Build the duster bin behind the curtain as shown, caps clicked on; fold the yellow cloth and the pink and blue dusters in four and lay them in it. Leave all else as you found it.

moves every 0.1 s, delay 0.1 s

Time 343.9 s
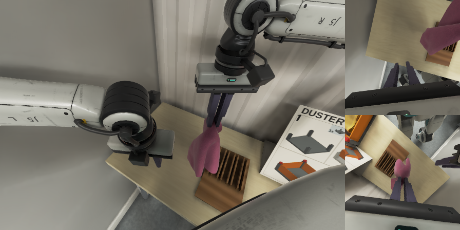C546 R528578318500600500400500499010e602518310 L484601299502599517599500488026e411518271 E478546

hold
hold
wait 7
B500500499
B500500493
B500500483
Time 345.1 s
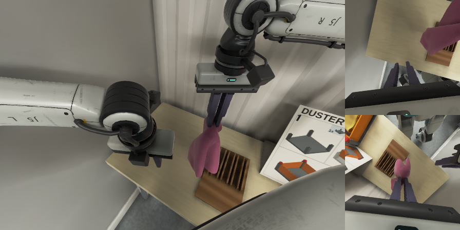C546 R528578318500600500400500499010e602518310 L484601299502599517599500488026e411518271 E478546

B500500472
R501500500 L501500500 B500500463
R501500500 B500500454
R501500500 B500500446
R501500500 L501500500 B500500439
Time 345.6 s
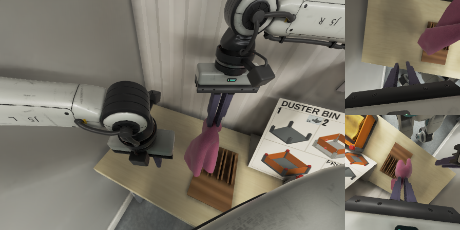C546 R528578318500600500400500499010e602518310 L484601299502599517599500488026e411518271 E478546

B500500433
B500500428
B500500424
B500500422
B500500421
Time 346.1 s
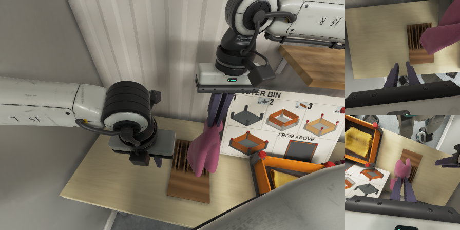C546 R528578318500600500400500499010e602518310 L484601299502599516599500488026e412518271 E478546

B500500421
B500500422
B500500425
B500500429
B500500435
